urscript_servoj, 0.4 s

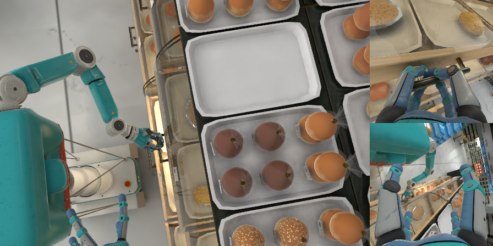R joints 92 49 -18 83 140 -98 51, 337 -129 640, -33 79 -51, 84 50 22, 126, tips 0 -73 123, 72 0 123, 0 72 123, -72 0 123. L joints 35 38 -74 108 -15 -49 -133, 464 82 18, 76 -40 -51, 16 -65 75, 0, tips 0 7 119, 5 0 117, 0 -5 117, -8 0 119. Torso joints 594. Camera 530 -70 1310, 4 17 -98, 99 -17 1
servoj([1.6069, 0.8585, -0.3208, 1.4403, 2.4427, -1.7169, 0.8873]) # right
rq_move(0) # right
set_thumb([0.000, -0.073, 0.123]) # right
set_index([0.072, 0.000, 0.123]) # right
set_middle([0.000, 0.072, 0.123]) # right
set_ring([-0.072, 0.000, 0.123]) # right
servoj([0.6127, 0.6657, -1.2956, 1.8784, -0.2631, -0.8583, -2.3294]) # left
rq_move(255) # left
set_thumb([0.000, 0.007, 0.119]) # left
set_index([0.005, 0.000, 0.117]) # left
set_middle([0.000, -0.005, 0.117]) # left
set_ring([-0.008, 0.000, 0.119]) # left
set_torso([0.594])

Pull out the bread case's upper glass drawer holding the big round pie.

servoj([1.6074, 0.8592, -0.3204, 1.4437, 2.4433, -1.7151, 0.8897]) # right
servoj([0.4590, 0.6966, -1.3321, 2.0993, -0.4094, -1.0063, -2.3492]) # left
set_thumb([0.000, -0.009, 0.107]) # left
set_index([-0.017, 0.000, 0.099]) # left
set_middle([0.000, 0.017, 0.099]) # left
set_ring([0.018, 0.000, 0.098]) # left
